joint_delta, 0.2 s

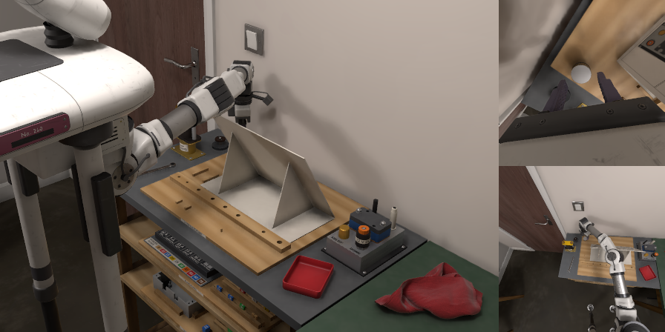R joints -2 100 -122 42 -58 77 79, 896 233 81, 0 0 -100, -67 -75 0, 56. Torso joints 664. Base. Camera -409 -1055 1018, 63 60 -50, 69 -72 0

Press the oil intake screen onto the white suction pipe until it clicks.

R494479496489493486497500 B500500500
